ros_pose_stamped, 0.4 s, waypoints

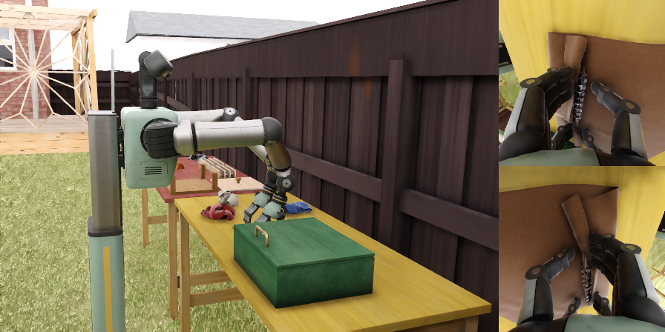R 488 -71 26, -36 0 -93, -93 0 36, 22, tips 0 -20 145, 23 19 147, 0 20 146, -23 21 147. L 489 71 31, -40 0 -92, 92 1 -40, 30, tips 0 24 145, 23 -21 146, 0 -24 147, -23 -24 147. Base. Camera -126 -1734 634, 31 94 -18, 95 -31 1
right_pose: {position: {x: 0.4875, y: -0.0706, z: 0.0256}, orientation: {x: 0.694, y: -0.697, z: -0.128, w: 0.127}}
right_gripper: {position: 0.0219}
right_thumb: {thumb_x: 0.0000, thumb_y: -0.0198, thumb_z: 0.1446}
right_index: {index_x: 0.0230, index_y: 0.0188, index_z: 0.1465}
right_middle: {middle_x: 0.0000, middle_y: 0.0198, middle_z: 0.1464}
right_ring: {ring_x: -0.0230, ring_y: 0.0205, ring_z: 0.1466}
left_pose: {position: {x: 0.4887, y: 0.0711, z: 0.0307}, orientation: {x: -0.689, y: -0.696, z: 0.142, w: 0.146}}
left_gripper: {position: 0.0295}
left_thumb: {thumb_x: 0.0000, thumb_y: 0.0236, thumb_z: 0.1450}
left_index: {index_x: 0.0230, index_y: -0.0214, index_z: 0.1465}
left_middle: {middle_x: 0.0000, middle_y: -0.0236, middle_z: 0.1468}
left_ring: {ring_x: -0.0230, ring_y: -0.0235, ring_z: 0.1468}
base: {forward: 0.0000, left: 0.0000, turn_left: 0.000}

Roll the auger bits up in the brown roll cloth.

right_pose: {position: {x: 0.4933, y: -0.0707, z: 0.0263}, orientation: {x: 0.696, y: -0.701, z: -0.108, w: 0.111}}
right_gripper: {position: 0.0224}
right_thumb: {thumb_x: 0.0000, thumb_y: -0.0196, thumb_z: 0.1448}
right_index: {index_x: 0.0230, index_y: 0.0185, index_z: 0.1468}
right_middle: {middle_x: 0.0000, middle_y: 0.0198, middle_z: 0.1463}
right_ring: {ring_x: -0.0230, ring_y: 0.0185, ring_z: 0.1466}
left_pose: {position: {x: 0.4949, y: 0.0714, z: 0.0283}, orientation: {x: -0.693, y: -0.699, z: 0.124, w: 0.128}}
left_gripper: {position: 0.0264}
left_thumb: {thumb_x: 0.0000, thumb_y: 0.0228, thumb_z: 0.1450}
left_index: {index_x: 0.0230, index_y: -0.0216, index_z: 0.1461}
left_middle: {middle_x: 0.0000, middle_y: -0.0206, middle_z: 0.1468}
left_ring: {ring_x: -0.0230, ring_y: -0.0198, ring_z: 0.1469}
base: {forward: 0.0001, left: 0.0002, turn_left: -0.001}
